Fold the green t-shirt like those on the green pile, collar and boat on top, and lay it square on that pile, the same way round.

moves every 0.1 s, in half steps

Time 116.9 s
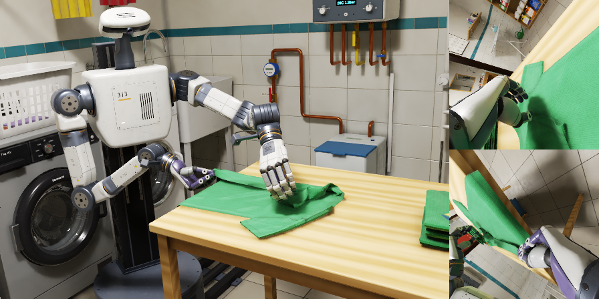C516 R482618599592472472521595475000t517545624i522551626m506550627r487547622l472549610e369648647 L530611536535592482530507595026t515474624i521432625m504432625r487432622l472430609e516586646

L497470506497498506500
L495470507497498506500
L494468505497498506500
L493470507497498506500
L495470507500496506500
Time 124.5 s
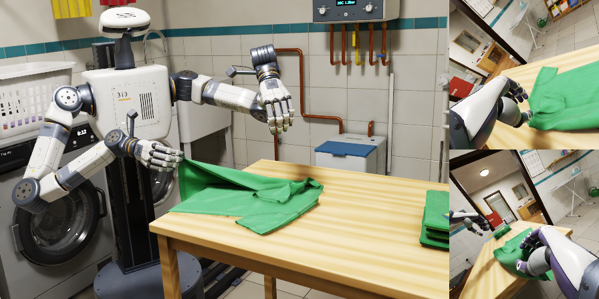C516 R460597587595531503510479403025t515527624i521567625m504566625r488567622l473569609e340627600 L529577571508599490491511599026t515474624i521432625m504432625r487432622l472430609e532581665

R497476479473490527500e491438437 L491496511499496501500
R495476477472490526500e493436442 L490496512499496501500
R497478476473492527500e492436447 L490498512500494503500e508498509
R498478477473492527500 L490498512
R498476477473490527500 L490496512499496501500
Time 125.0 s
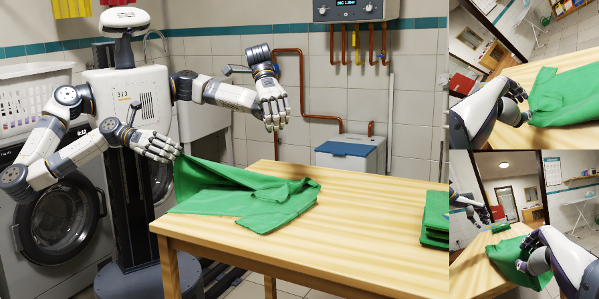C516 R459592581585553500524461411025t515527624i521567625m504566625r488567622l473569609e338612586 L527576574507599489487511598026t515474624i521432625m504432625r487432622l472430609e533581667

R497476476473490527500 L491498514497496503500
R497476476473490527500 L488498514497494503500
R497476476472490526500 L488500514
R497478476473490527500 L487498515499496501500
R497476476475490526500 L488498516499496501500
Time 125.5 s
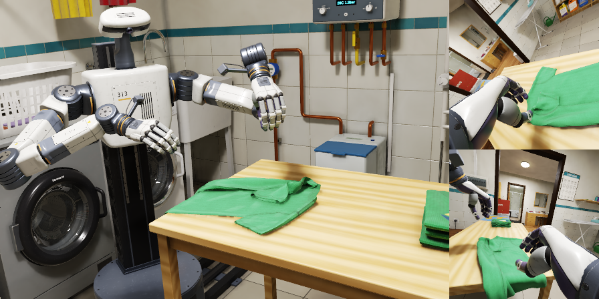C516 R458586575571570492543449425024t515527624i521567625m504566625r488567622l473569609e337597578 L524576577506599487483513598026t515474624i521432625m504432625r487432622l472430609e534582669

R497476476475490526500e500438476 L488498516499494501500
R498478474480490529500 L488500516499494501500
R497476470490492534500 L485500519497494503500
R499474469498494537500 L482500522496494501500
R497476470501494537500 L482500525496494501500
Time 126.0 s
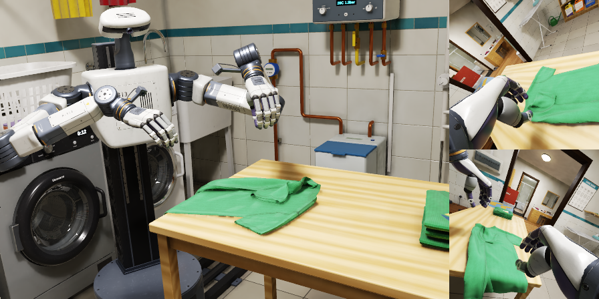C516 R456581568550586489561456434024t515527624i521567625m504566625r488567622l473569609e340581572 L520576582506599485477516596026t515474624i521432625m504432625r487432622l472430609e535584672

R497476467503494538500 L480500526496492501500
R496476466503494538500 L479500527496492501500
R497474464504494540500 L477502529496494501500
R496476466503494538500 L477500529496494501500
R497478470503496533500 L480500526496494501500
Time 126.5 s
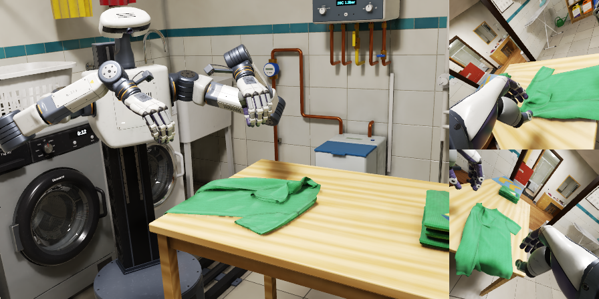C516 R454576560519598493575481437024t515527624i521567625m504566625r488567622l473569609e349567568 L515576589506598481471520594026t515474624i521432625m504432625r487432622l472430609e536586676

R497482476502496528500 L483500523499494501500
R498488483502498520500 L488500516499496501500
R499494487501498513500 L491500511
R500498494500500506500 L496500504
hold
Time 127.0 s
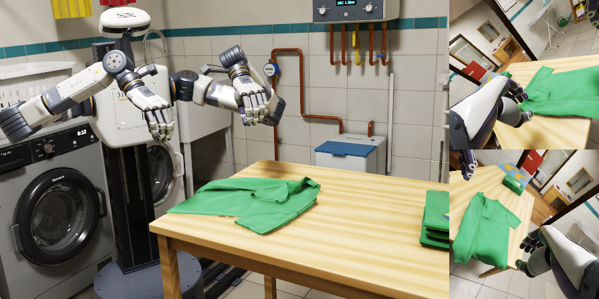C516 R453573556507600495578492438024t515527624i521567625m504566625r488567622l473569609e355561568 L513576592506598480469521593026t515474624i521432625m504432625r487432622l472430609e536587678

hold
hold
hold
hold
hold
hold
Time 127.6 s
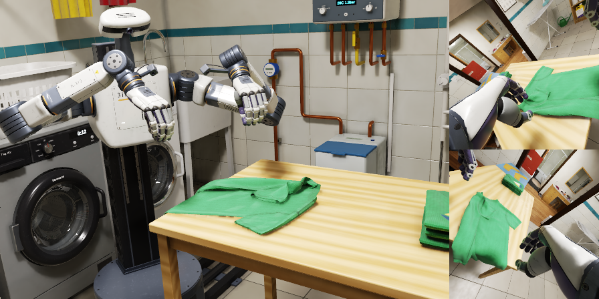C516 R453573556507600495578491438024t515527624i521567625m504566625r488567622l473569609e355561568 L513576592506598480469520593026t515474624i521432625m504432625r487432622l472430609e536587678

R506504503500498500500t500492500i500508500m500508500r500508500l500508500 L504502496500496500500t500507500i500493500m500493500r500493500l500493500
R514508509501496501500 L512506492503492500500
R525514515501494501500 L520512487504488502500m500495500
R533520521501492501500e524498500 L528516483504484502500
R541524524501488501500e530500500 L534520477503480503500
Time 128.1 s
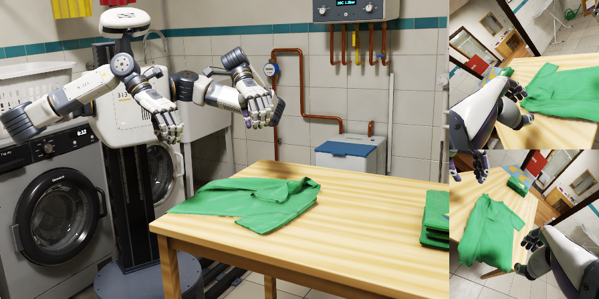C516 R459577560506600496581493442040t515519624i521574625m504574625r488575622l473576609e358561568 L517578589507598483460518590040t515481624i521426625m504426625r487426622l472423610e536587676

R544526527501488501500e535506500 L537522475506476503500
R547528530501486501500 L538524473506476503500
R547534530500486503500 L538528473506474503500
R547534530501486501500 L538530473506474503500
R548534529501486501500 L538530473507474505500
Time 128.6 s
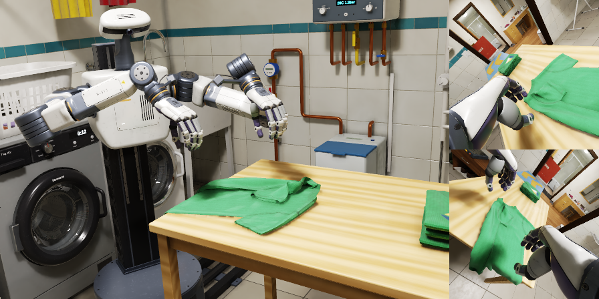C516 R470584567505600497587495452040t515519624i521574625m504574625r488575622l473577609e368564568 L526585583506599490441512580040t515481624i521426625m504426625r487426622l472423609e534588671

R546534526501486501500 L538532473507474505500
R544536525501486501500 L538532473506472503500
R543536526501488501500 L537532475506472503500e488494478
R544536525501488501500 L535532473506472503500
R546534526501490501500 L534534472503472503500
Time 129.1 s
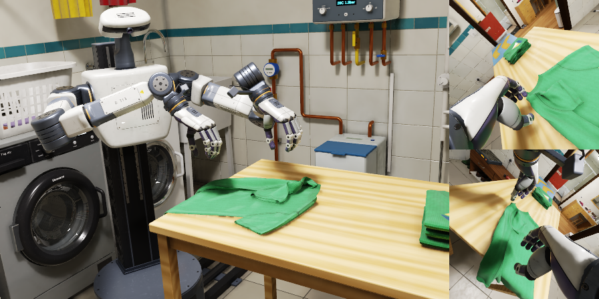C516 R481593574503600499592497462040t515519624i521574625m504574625r488575622l473577609e377568569 L536593576504600497423505564040t515481624i521426625m504426625r487426622l472423609e530587665

R547536525500490503500 L534536469503472503500
R546534523500490503500 L533536467503472503500
R543538523501490501500 L531536469503472503500
R536538519501492501500 L525538471501472501500
R529540514501492501500 L519540477501472501500
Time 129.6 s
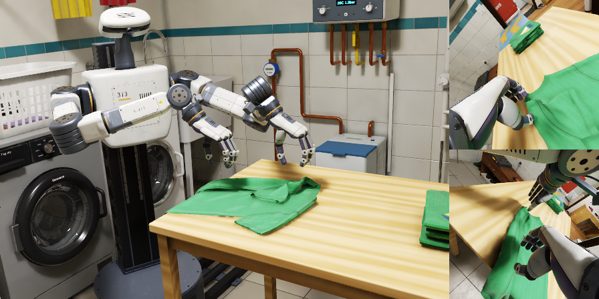C516 R492602579501600500595499470040t515519624i521574625m504574625r488575622l473577609e388572573 L543602569502600500410502543040t515481624i521426625m504426625r487426622l472423609e525587657

R518546508499492501500 L512546486501476501500
R510552505500494500500 L507552493500482503500
R503550503 L503550497500490503500
R500542500 L501544499
R500532500 L499532499
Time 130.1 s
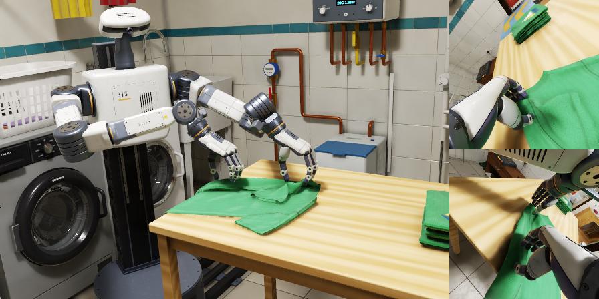C516 R494614580500600500596500473040t515519624i521574625m504574625r488575622l473577609e389578574 L544614567500600500406500533040t515481624i521426625m504426625r487426622l472423609e522591655

R500522500e497504500 L499522501
R500510500 L499510501
hold
hold
hold
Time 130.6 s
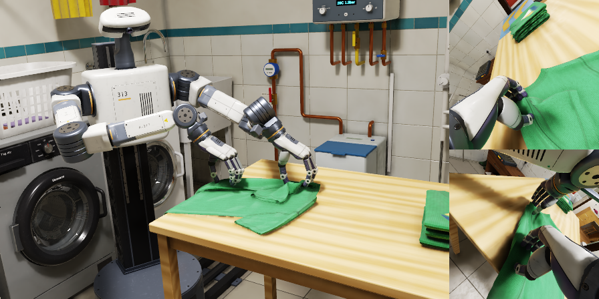C516 R494616580500600500596500473040t515519624i521574625m504574625r488575622l473577609e389579574 L544616567500600500406500533040t515481624i521426625m504426625r487426622l472423609e522593656

L501500499
R500506500 L501504499
R500510500 L500508500
R499514501 L500512500
R500512500 L500512500
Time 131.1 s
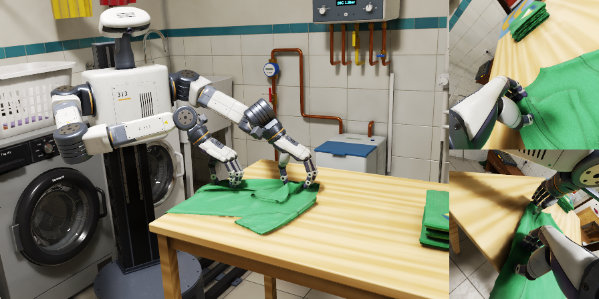C516 R494618580500600500596500473040t515519624i521574625m504574625r488575622l473577609e389580574 L544618567500600500406500533040t515481624i521426625m504426625r487425622l472423609e521593656

R500512500500498500500 L500512500
R500512500 L500512500
R499512501 L501510499
hold
R500500500t500500501 L500498500
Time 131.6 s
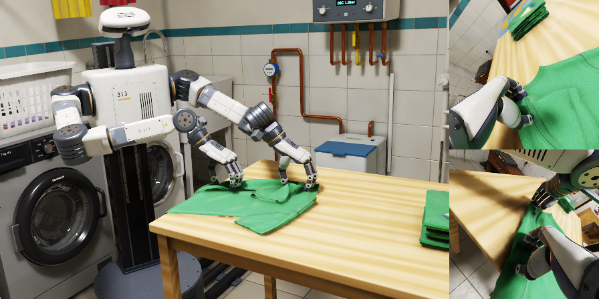C516 R494619580501600500596499474040t515520624i521574625m504574625r488575622l473577609e388581574 L544619567500600500406500533040t515481624i521426625m504426625r487425622l472423609e521594656

hold
Rr499500500
hold
Rt500499500
hold
Ri500500501r501500500
L500502500
L500504500
R500504500
